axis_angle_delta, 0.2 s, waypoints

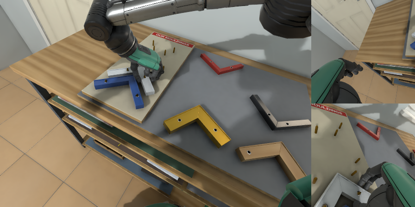R 546 -123 846, 4 0 -100, 1 -100 0, 29, tips 15 25 124, 24 69 126, 7 69 125, -11 43 56, -22 42 51. L 425 233 1020, 0 0 -100, -100 0 0, 96, tips 15 12 123, 21 -106 124, 4 -106 125, -12 -107 122, -28 -104 102. Base. Head -17 37. Camera 193 -26 1173, 58 -23 -78, -28 -96 8

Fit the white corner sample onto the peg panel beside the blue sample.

right position: 0.0 0.0 2.0; rotation: -0.22 -0.04 0.97 0.3; gripper: 3.7; thumb: 0.0 -0.7 0.0; index: 0.0 0.3 0.0; middle: 0.0 0.3 0.0; ring: 0.0 -0.1 0.2; little: 0.0 -0.1 0.2
left position: 0.0 0.0 0.0
base: 0.0 0.0 0.0
head: 0.1 0.0
